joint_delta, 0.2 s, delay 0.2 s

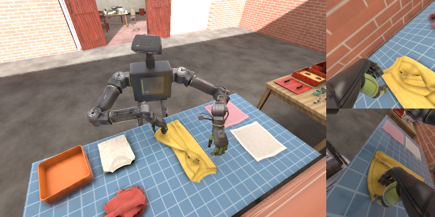R joints 76 29 -76 114 88 -73 -15, 351 4 824, 2 -13 -99, -12 98 -13, 35, tips 15 21 125, 21 71 125, 4 72 126, -13 73 122, -28 74 109. L joints 73 51 -57 93 62 -76 41, 586 266 891, 0 -14 -99, -100 -3 1, 30, tips 15 -24 124, 21 -69 125, 4 -69 125, -12 -70 121, -28 -72 109. Torso joints 283. Base. Camera 984 -68 1607, -73 12 -68, 16 99 0

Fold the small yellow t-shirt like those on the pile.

R449558521524477573506500t500500500i500501500m499501500r500499500l500500500 L500500500500500500500499t500500500i500500500m500499500r500500500l500500500
